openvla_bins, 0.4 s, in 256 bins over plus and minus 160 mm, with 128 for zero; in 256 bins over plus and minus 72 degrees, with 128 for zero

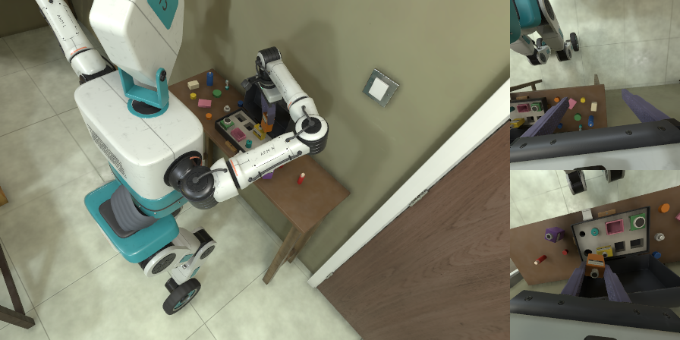R 49 -201 1154, 2 53 85, -35 -79 51, 43. L -369 -478 1160, -14 57 81, -69 -64 33, 128. Base. Camera 980, 14 -57 -81

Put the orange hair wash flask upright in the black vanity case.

80 78 157 132 114 108 66 128 128 128 128 128 128 255 128 128 128
